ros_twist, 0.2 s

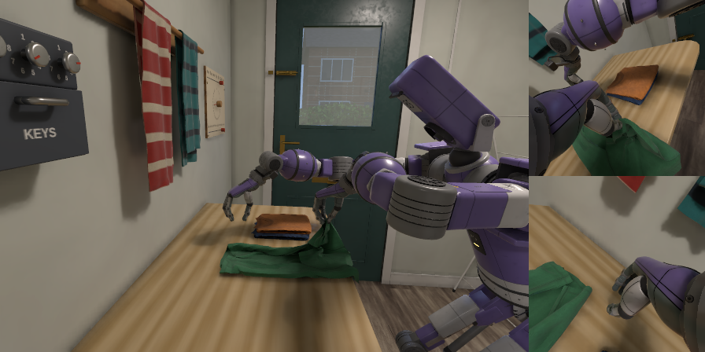R 752 -118 102, 4 10 -99, 98 21 6, 28, tips 15 26 125, 21 68 125, 4 68 125, -13 69 121. L 458 -66 128, 4 -7 -100, -80 59 -8, 0, tips 13 -42 123, 16 -55 125, 4 -55 124, -13 -50 122. Base. Camera 615 787 449, 5 -98 -21, -100 -6 2

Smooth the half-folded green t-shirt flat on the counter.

right_twist: {linear: {x: 0.018, y: 0.002, z: -0.002}, angular: {x: 0.00, y: 0.00, z: 0.00}}
right_gripper: {position: 0.028}
right_thumb: {thumb_x: 0.000, thumb_y: 0.000, thumb_z: 0.000}
right_index: {index_x: 0.000, index_y: 0.000, index_z: 0.000}
right_middle: {middle_x: 0.000, middle_y: 0.000, middle_z: 0.000}
right_ring: {ring_x: 0.000, ring_y: 0.000, ring_z: 0.000}
left_twist: {linear: {x: 0.010, y: -0.065, z: 0.013}, angular: {x: 0.00, y: 0.01, z: 0.07}}
left_gripper: {position: 0.000}
left_thumb: {thumb_x: 0.000, thumb_y: 0.000, thumb_z: 0.000}
left_index: {index_x: 0.000, index_y: 0.000, index_z: 0.000}
left_middle: {middle_x: 0.000, middle_y: 0.000, middle_z: 0.000}
left_ring: {ring_x: 0.000, ring_y: 0.000, ring_z: 0.000}
cmd_vel: {linear: {x: 0.000, y: 0.000}, angular: {z: 0.00}}
